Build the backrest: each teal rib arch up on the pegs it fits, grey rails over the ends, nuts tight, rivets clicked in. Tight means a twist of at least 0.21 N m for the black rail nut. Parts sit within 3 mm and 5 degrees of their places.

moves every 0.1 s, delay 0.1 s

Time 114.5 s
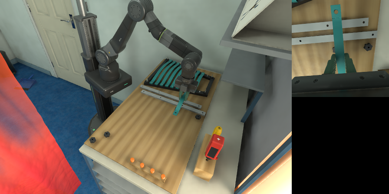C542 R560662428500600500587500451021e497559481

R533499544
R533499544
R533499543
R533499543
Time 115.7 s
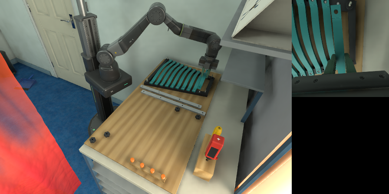C542 R604664482500600500587500451021e520574507

R508524512
R501519504
R498510500
hold
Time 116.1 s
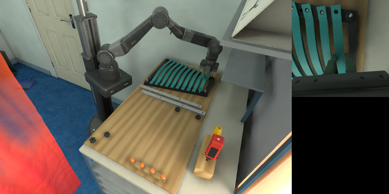C542 R606673486500600500587500451021e523578508

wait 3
R499499499
R498498498
hold
hold
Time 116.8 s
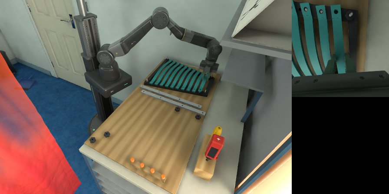C542 R606673485500600500587500451021e523578508

hold
hold
R499501500
R499503500
R499504500
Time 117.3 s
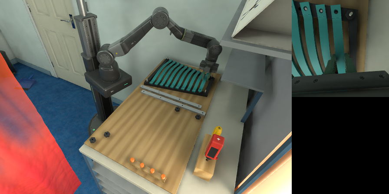C542 R606673485500600500587500451021e523579508

R498504500
R498504500
R499504500
hold
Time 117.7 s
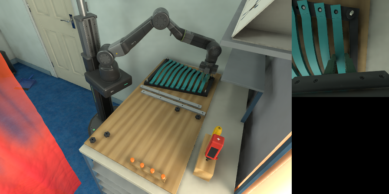C542 R606676485500600500587500451021e524579508

R499500500
hold
hold
R498499500500500500514
R498499500500500500506
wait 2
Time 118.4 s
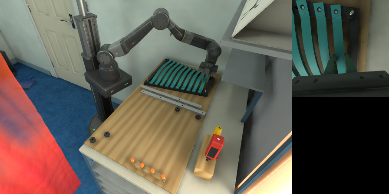C542 R606676485500600500587500451031e524579508

hold
hold
R499493500
R498479500
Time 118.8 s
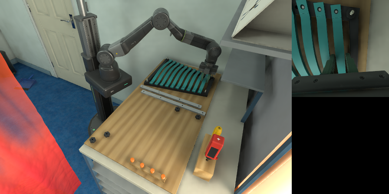C542 R606675485500600500587500451027e524579508

R494471498500497500500
R487476494500492500500
R481486491500487500500
R476494489500483500500
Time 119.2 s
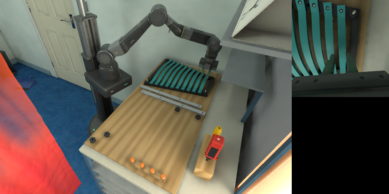C542 R601666483500600500592500461027e518573507

R472497488500481500510
R471499487500481500500
R471499487500481500500
R472499487500481500500
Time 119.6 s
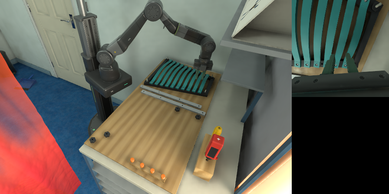C542 R590666478500600500599500489037e511565504

R472499487500481500500
R471499487500481500500
R471499487500481500500
R472499487499481500500
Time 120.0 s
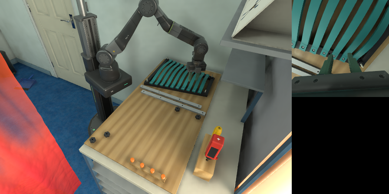C542 R578666472501600501598499517037e504559502

R471499487499481501500
R471499487500481501500
R471499486500481500500
R472499487500481500500
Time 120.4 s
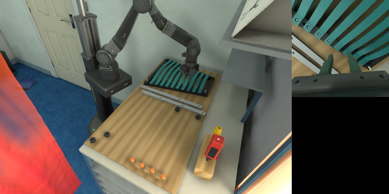C542 R566666466500600500590500545037e497554500

R472499488500481500500
R472499487500481500500
R471499487500481500500
R471499487500481500500
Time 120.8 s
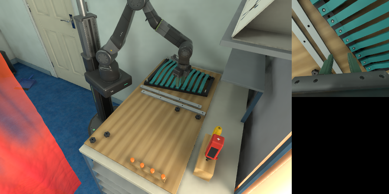C542 R554666461500600500573499568037e491550497

R472499488499482500500
R474499489499483500500
R478499490500485501500
R484499493500489501500
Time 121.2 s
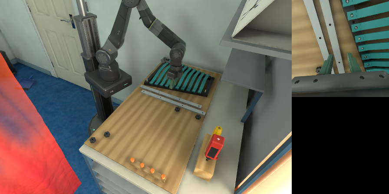C542 R544666456500600500554500584037e485547496

R489499496500494500500
R495499498
R498500500500499500500
hold
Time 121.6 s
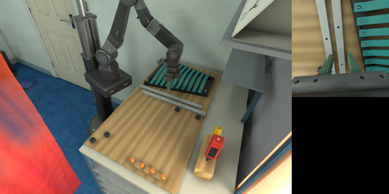C542 R541666455500600500548500587037e484547495

hold
R499499500
R499500500
R499508500
R499518500
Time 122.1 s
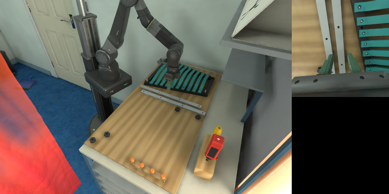C542 R541667455500600500548500588037e485547495

R499526500
R499529500
R499526500
R499521501
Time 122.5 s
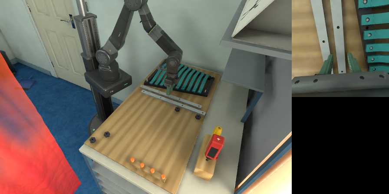C542 R541679455500600500548500588037e491552492

R499515501
R499512501
R499507500
hold
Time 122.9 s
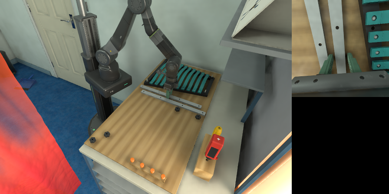C542 R541685455500600500548500588037e495554491

hold
R498499500500500500463
R499499500
hold
hold
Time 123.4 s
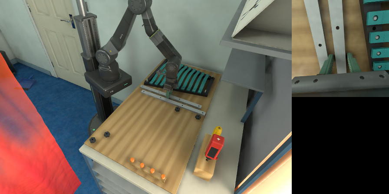C542 R541685455500600500548500588025e495554491

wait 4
R499499501
hold
hold
hold
R499488500
R499475500
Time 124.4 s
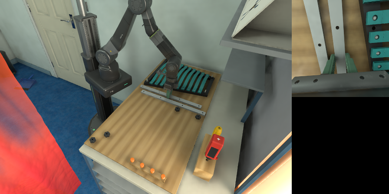C542 R541684455500600500548500588025e494553491

R499462501
R500456504
R507461514500496500500
R515471526500491500500
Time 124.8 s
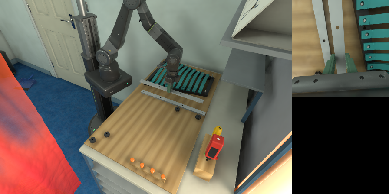C542 R542668456500600500548500588025e485547496

R521485535500489500500
R523496538500488500500
R518510530500491500500
R511519519500494500500
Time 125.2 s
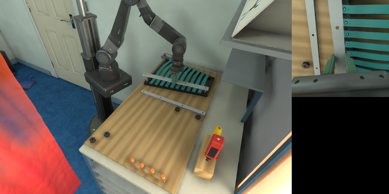C542 R551664471499600500533501595025e488547503

R504520508
R500516502
R498508500
hold
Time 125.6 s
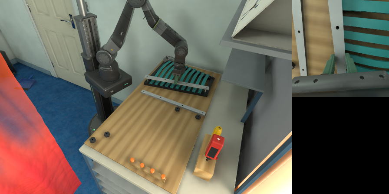C542 R554672474499600500530501596025e492550503

hold
hold
R499500500
R499501500
R499503500
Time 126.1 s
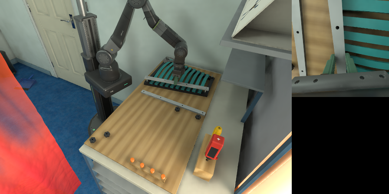C542 R553672474499600500530501596025e492550503

R498504500
R498504500
R499504500
R499504500
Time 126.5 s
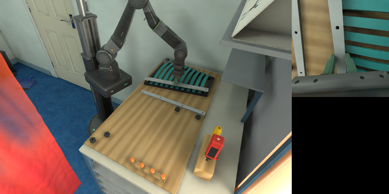C542 R553674474499600500530501596025e494551503

R499505500
R499505500
R499505500
R498504500
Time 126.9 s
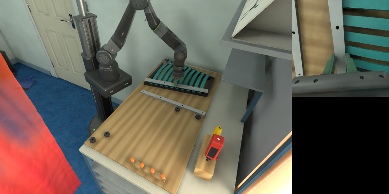C542 R554677474499600500530501596025e495552502

R498503500
hold
hold
hold
R497500497
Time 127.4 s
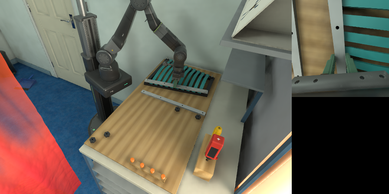C542 R553678474500600500530500596025e496553502

R496500493
R494500491
R493499488
R492499486
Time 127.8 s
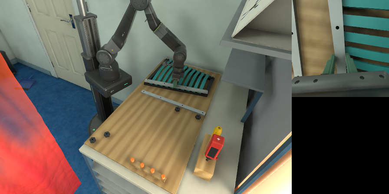C542 R553678473500600501530499596025e495552501

R492499487
R493499490
hold
R497500496
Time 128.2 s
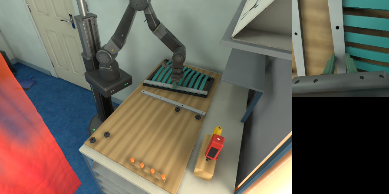C542 R552678471501600501530499595025e495552500

R499500500
hold
hold
R499500499500500500500
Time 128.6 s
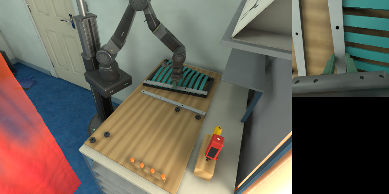C542 R552678471500600500530500595025e495552500

hold
hold
R499500500500500500514
R499500500500500500507
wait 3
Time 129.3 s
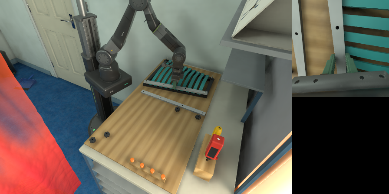C542 R552678471500600500530500595032e495552500

R498499500
R498497500
R498486500
R498475497
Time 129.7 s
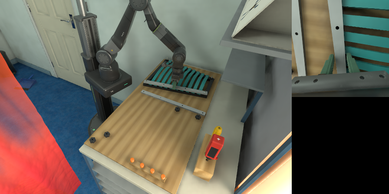C542 R552676471500600500530500595032e494551501

R495471486500503500500
R492473472500506500500
R489483460500508500500
R487493454500509500506
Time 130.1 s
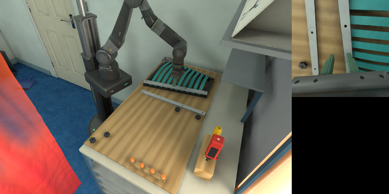C542 R549666460500600500537500593032e488548497

R487500455500509500500
R489500460499508500500
R491499470499505500500
R493499481499503500500
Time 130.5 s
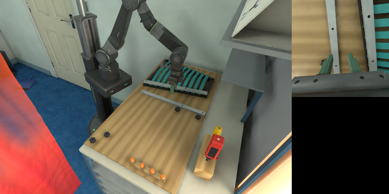C542 R544666443500600500547500588038e487550489

R496499491500502500500
hold
hold
hold
R499509500
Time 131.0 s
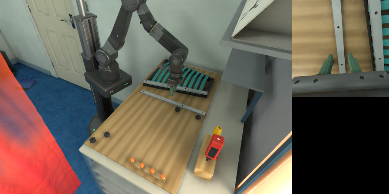C542 R543666441500600500548500588038e487550488

R499520500
R499528500
R499529501
R499525501
